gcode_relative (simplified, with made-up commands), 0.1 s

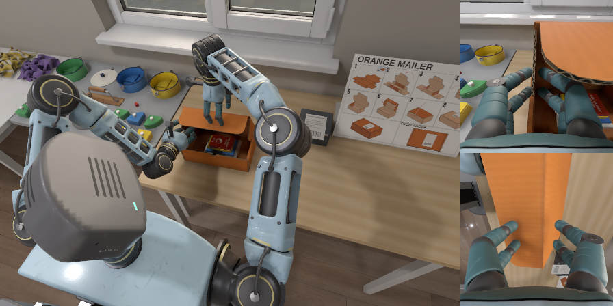R 534 -7 223, 3 0 -100, 100 1 3, 55, tips 18 -36 131, 19 36 131, -19 36 131, -19 -36 131. L 531 124 134, 97 3 -25, 3 -100 0, 6, tips 19 10 130, 19 -12 131, -19 -12 132, -19 10 131. Base. Camera -9 -245 821, 54 22 -81, 28 -96 -7

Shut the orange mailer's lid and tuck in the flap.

T1 G91 G1 X0.0 Y0.0 Z0.0 A0.0 B0.0 C0.0 S54.9
T2 G91 G1 X-10.0 Y0.5 Z1.4 A-0.2 B4.1 C0.4 S23.4
T2 M100 (thumb) 0.0 -1.4 1.0
T2 M100 (index) 0.0 1.2 0.8
T2 M100 (middle) 0.0 -1.2 0.1
